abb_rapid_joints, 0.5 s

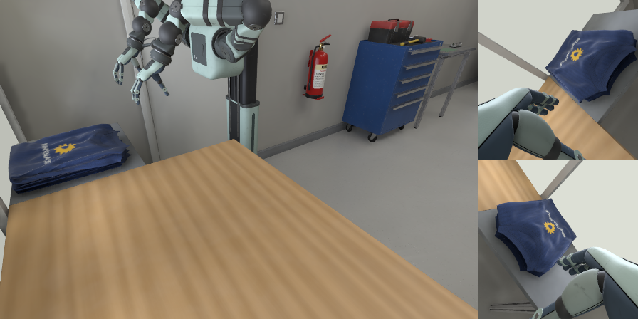R joints 131 5 74 108 69 -3 7, 447 31 242, -7 -1 -100, 99 12 -7, 81, tips 13 -10 103, 18 87 105, 4 90 105, -10 90 102. L joints 153 62 43 125 64 -2 -37, 447 290 240, -8 0 -100, -99 8 8, 81, tips 13 11 103, 18 -89 104, 4 -90 105, -10 -91 102. Torso joints 725. Base. Camera 675 1156 517, -47 -71 -52, -83 55 0
T_ROB_R: MoveAbsJ [131.3,5.0,73.8,108.3,69.2,-2.6,7.0], vmax, fine, tool0;
T_ROB_R: g_MoveTo 80.6;
T_ROB_R: Set_thumb [12.9,-10.2,103.4];
T_ROB_R: Set_index [17.6,87.0,104.9];
T_ROB_R: Set_middle [3.7,89.5,104.7];
T_ROB_R: Set_ring [-10.1,90.0,101.7];
T_ROB_L: MoveAbsJ [152.9,62.3,43.2,124.8,64.1,-2.0,-36.8], vmax, fine, tool0;
T_ROB_L: g_MoveTo 80.6;
T_ROB_L: Set_thumb [12.8,10.5,103.3];
T_ROB_L: Set_index [18.2,-89.1,104.2];
T_ROB_L: Set_middle [3.7,-89.6,105.0];
T_ROB_L: Set_ring [-10.2,-90.6,102.1];
Set_torso [725.2];
Set_base [0.0,0.0,0.0];

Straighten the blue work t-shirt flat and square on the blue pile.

Stop;
